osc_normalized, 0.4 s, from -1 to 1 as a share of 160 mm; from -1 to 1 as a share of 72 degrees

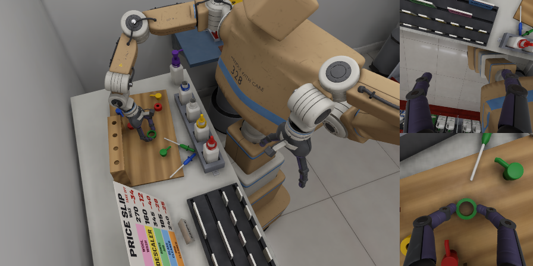R 386 -234 877, -27 26 -93, 69 72 0, 35, tips 0 -26 146, 0 25 146. L 220 269 1206, 0 0 -100, 0 -100 0, 126, tips 0 75 146, 0 -74 147. Base. Camera 608 443 1876, -32 -46 -83, -82 57 0

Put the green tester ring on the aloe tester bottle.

[-0.104, 0.020, 0.342, -0.006, -0.024, 0.108, 0.68, 0.000, 0.000, 0.000, 0.000, 0.000, 0.000, 0.000, -0.002, 0.000, 0.000, 0.000, 0.000, -1.00, 0.000, 0.000, 0.000, 0.000, 0.000, 0.000, 0.000, 0.000, 0.000]
